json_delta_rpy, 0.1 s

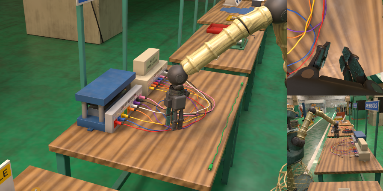R 783 -191 938, 1 0 -100, -12 99 0, 40. Base. Camera 1402 1054 1715, -32 -85 -42, -94 35 2

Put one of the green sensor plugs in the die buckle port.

{"arm": {"position": {"x": -7.1, "y": 25.0, "z": -0.9}, "rotation": {"roll": 0.0, "pitch": 0.0, "yaw": 4.5}}}
